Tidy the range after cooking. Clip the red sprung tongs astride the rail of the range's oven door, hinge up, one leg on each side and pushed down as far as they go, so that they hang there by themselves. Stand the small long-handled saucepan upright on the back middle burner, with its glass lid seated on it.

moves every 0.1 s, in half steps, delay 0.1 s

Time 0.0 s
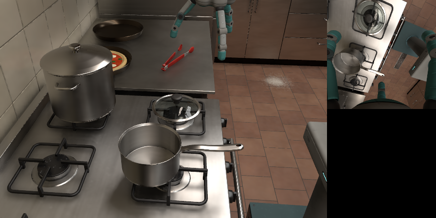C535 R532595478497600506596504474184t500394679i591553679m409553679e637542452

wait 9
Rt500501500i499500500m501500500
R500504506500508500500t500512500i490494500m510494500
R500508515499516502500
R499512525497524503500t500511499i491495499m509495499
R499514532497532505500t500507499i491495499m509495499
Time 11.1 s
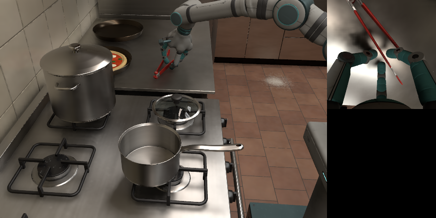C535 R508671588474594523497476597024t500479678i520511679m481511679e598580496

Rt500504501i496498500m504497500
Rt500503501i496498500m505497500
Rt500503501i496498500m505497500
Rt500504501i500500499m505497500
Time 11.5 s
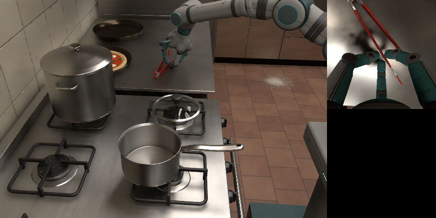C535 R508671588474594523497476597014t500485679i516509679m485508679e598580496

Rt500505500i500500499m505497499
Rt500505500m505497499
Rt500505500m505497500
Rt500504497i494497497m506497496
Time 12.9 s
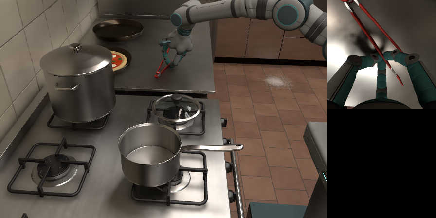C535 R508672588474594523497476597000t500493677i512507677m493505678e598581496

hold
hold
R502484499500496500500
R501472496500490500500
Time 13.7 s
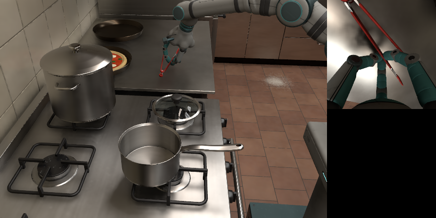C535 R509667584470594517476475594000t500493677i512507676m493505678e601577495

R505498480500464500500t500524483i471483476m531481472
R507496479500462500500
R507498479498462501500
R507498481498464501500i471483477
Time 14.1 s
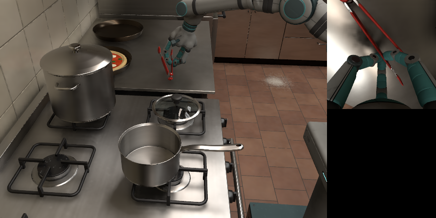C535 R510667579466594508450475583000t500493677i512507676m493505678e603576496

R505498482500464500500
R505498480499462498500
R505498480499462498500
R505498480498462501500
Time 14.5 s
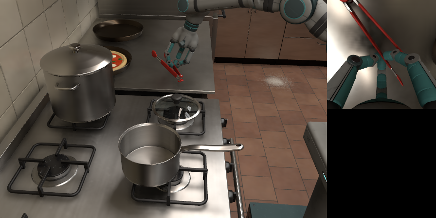C535 R511667574466594498428476565000t500493677i512507676m493505678e603576497

R505496482498464501500
R505498482500464500500
R505498480500462500500
R505500480498462501500
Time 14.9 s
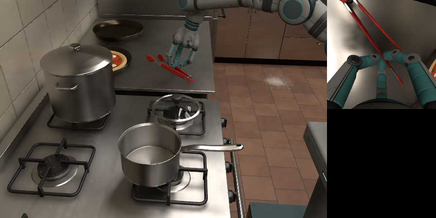C535 R512667570468594488413475542000t500493677i512507676m493505678e602578499

R505500482500464500500
R505498480500464500500
R504498478498462501500
R505500480498462501500
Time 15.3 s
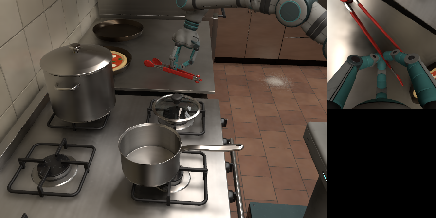C535 R513667566472594481405475519000t500493677i512507676m493505678e601579499

R503498481500464500500
R503498481500464500500
R505500480500462500500
R505500480500464500500
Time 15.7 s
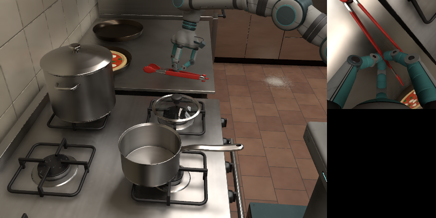C535 R514667561478594474403475491000t500493677i512507676m493505678e599582500

R503504482500468500500
R503508487499474498500
R500516492498486499500
R499524496498496501500
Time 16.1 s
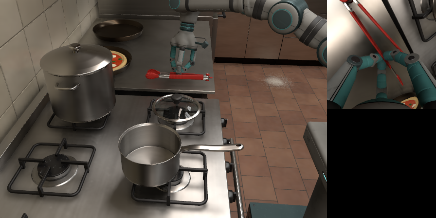C535 R515668557485594469408476470000t500493677i512507676m493505678e597585501

R502516499
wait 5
R500500500
hold
R500500500
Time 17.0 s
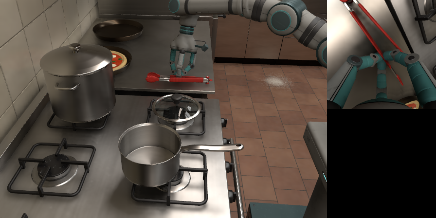C535 R515671557485594469408475470000t500493677i512507676m493505678e596587501

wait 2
R500500500t500513492i484491490m517490488
Rt500500501i499500500m501500500
Rt500498500i502501500m498501500
Rt500496500i503502500m497502500
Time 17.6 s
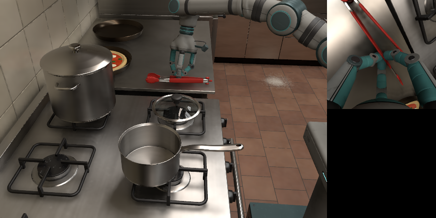C535 R515671557485594469408475470004t500492679i515508678m491505679e596587501

Rt500487500i508505499m490506499
Rt500485500i511506500m490506500
Ri510506501m491505501
Rt500492501i503502502
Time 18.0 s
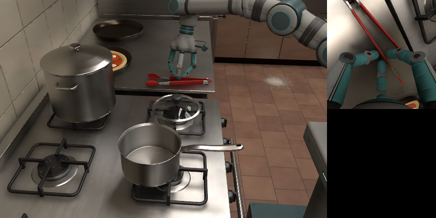C535 R515671557485594469408475470024t500480678i523513677m483510678e596587501

Rt500495501i496498501
Rt500495502m498500500
Rm499500500
hold
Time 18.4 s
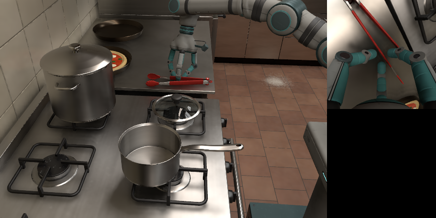C535 R515671557485594469408475470028t500477677i521513679m480512679e596587501

Rt500496503
R503492503
R507474509
R512460511499506502500t500490501i507504500m493504500
R519458507497518505500t500494499
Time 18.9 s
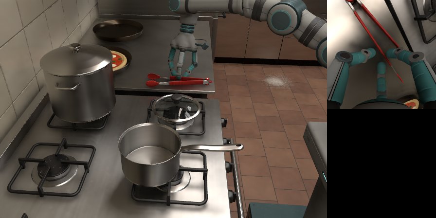C535 R516669558485594469408475470030t500473680i520512679m480512679e597587501

R523470500496526507500t500496498
R526486495494532510500
R526496490493534510500t500501499
R526496489492534508500t500501500
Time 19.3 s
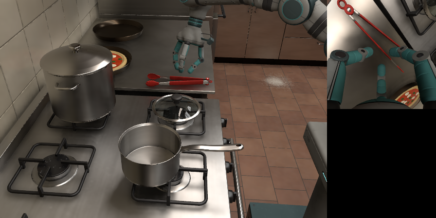C535 R520662558474592470405470488043t500467679i527516679m473515679e605576499

R526496489492534508500
R526498489493536510500
R526498489493536510500
R525498487493534510500
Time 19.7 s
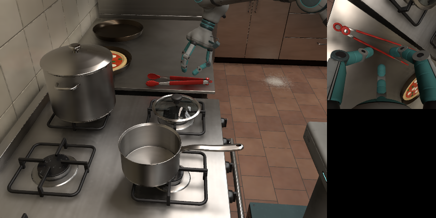C535 R526662556458587474410462520043t500468679i527516679m473516679e617563493

R525498487493534510500
R526498489492534508500
R524498489492534508500
R523500487493534510500
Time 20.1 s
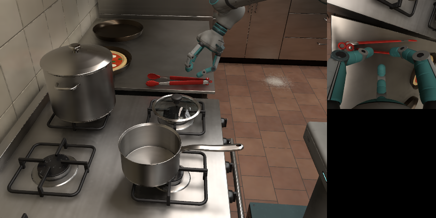C535 R530661553447582481420457542043t500468679i527516679m473516679e623558488

R525498487494534510500
R525498487494534508500
R525498487492534508500
R523498487493536510500
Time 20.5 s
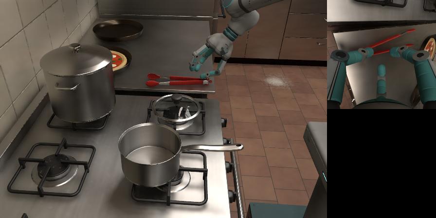C535 R535661551437577493437455563043t500468679i527516679m473516679e631552481

R523500487493536510500
R523500487493534510500
R523498487493534510500
R525498487492534508500
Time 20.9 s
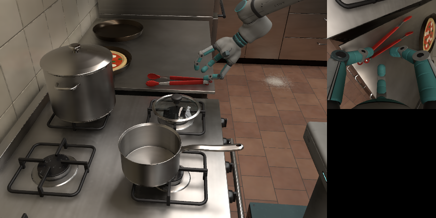C535 R541661548430571509464455582043t500468679i527516679m473516679e640548471

R523498487494534508500
R521498486494534510500e525486470
R521500486493534510500
R521498488493534510500
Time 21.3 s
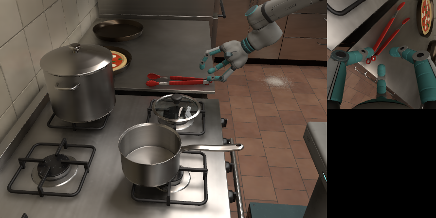C535 R545660546429567522487457590043t500468679i527516679m473516679e645546466

R520498490494528508500
R514500492495520505500
R507500494497510503500
R503500497500504500500
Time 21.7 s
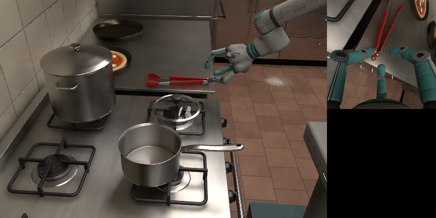C535 R550660544431564534509462592043t500468679i527516679m473516679e649545460

hold
hold
R488514508500498500500
R480530516500496500500
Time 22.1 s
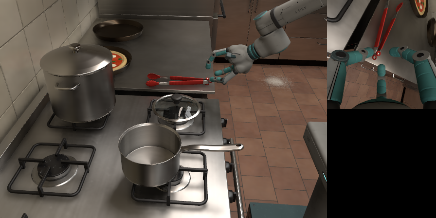C535 R550660544432564535511462592043t500468679i527516679m473516679e649545461

R476538517500496500500t500506498i493496497m508496497
R475536515500496500500t500503500i498498500m502499500
R479530512t500508497i490494495m511494495
R484522509t500499501i501501501m498501501
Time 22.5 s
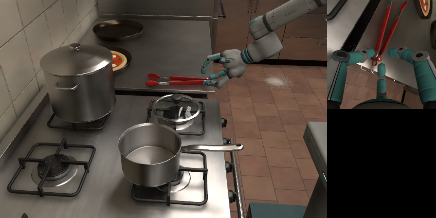C535 R545668548431565533508462592035t500472678i524514677m477513677e643549467

R491512505t500505498i493496497m507496497
Rt500496502i505503503m495503503
Rt500496502i503502502
Rt500500503i501500503m500500503
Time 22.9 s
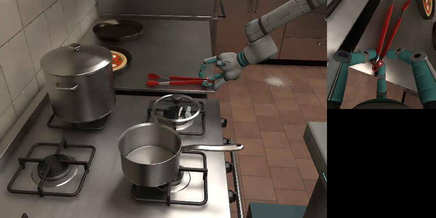C535 R542671549431564533508462592027t500476677i520512676m480511676e641551470

Rt500501502i498499501
Rt500503501
Rt500499500i495497500m505497499
Rm505497499
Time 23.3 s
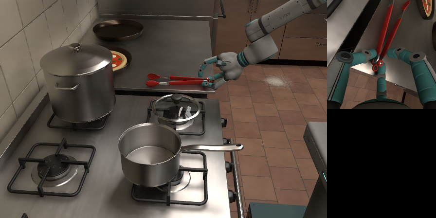C535 R543670549431564533508462592028t500476679i521512679m480512679e641551469

Ri496498500m505497500
Ri495497500m500499500
Ri495497500m499500500
hold
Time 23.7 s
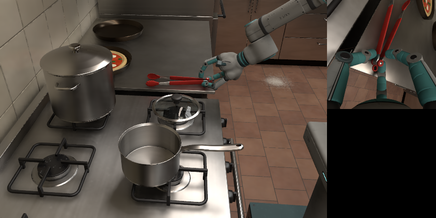C535 R542670549431564533508462592022t500476678i517510679m483510680e641551470

Ri495497500
Rt500503499i493496496m507496496
Rt500504498m508495496
hold
Ri493496495
